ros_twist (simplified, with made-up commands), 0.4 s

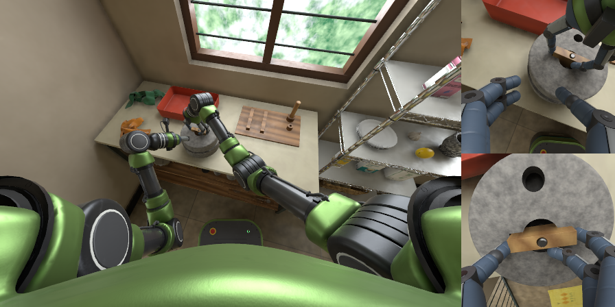R 619 184 123, 1 -1 -100, -38 -92 0, 63, tips 0 -44 144, 12 54 146, -12 19 143. L 520 252 191, 61 2 -79, 3 -100 0, 47, tips 0 33 145, 12 -32 146, -12 -32 147. Base. Camera 101 3 795, 49 0 -87, 0 -100 0

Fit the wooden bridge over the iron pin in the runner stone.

right_twist: {linear: {x: -0.002, y: 0.001, z: 0.001}, angular: {x: 0.00, y: 0.00, z: 0.02}}
right_gripper: {position: 0.049}
right_thumb: {thumb_x: 0.000, thumb_y: -0.007, thumb_z: 0.002}
right_index: {index_x: 0.000, index_y: 0.005, index_z: 0.002}
right_middle: {middle_x: 0.000, middle_y: 0.004, middle_z: 0.000}
left_twist: {linear: {x: 0.000, y: 0.000, z: 0.000}, angular: {x: 0.00, y: 0.00, z: 0.00}}
left_gripper: {position: 0.047}
left_thumb: {thumb_x: 0.000, thumb_y: 0.000, thumb_z: 0.000}
left_index: {index_x: 0.000, index_y: 0.000, index_z: 0.000}
left_middle: {middle_x: 0.000, middle_y: 0.000, middle_z: 0.000}
cmd_vel: {linear: {x: 0.000, y: 0.000}, angular: {z: 0.000}}
